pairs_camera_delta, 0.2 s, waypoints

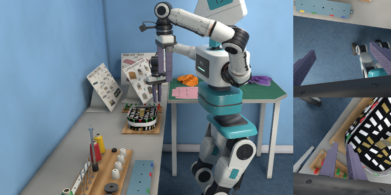R 69 18 1918, 4 94 33, -91 17 -37, 21. L 76 -98 1236, 4 94 34, -18 -33 93, 128. Base. Camera 790, -4 -94 -34

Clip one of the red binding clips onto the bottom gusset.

R: position x=+3 y=-6 z=+19 rotation rx=+0.1 ry=-9.0 rz=-3.0 | L: position x=+0 y=+1 z=+0 | base forward=+0 left=+0 turn_left=+0.0
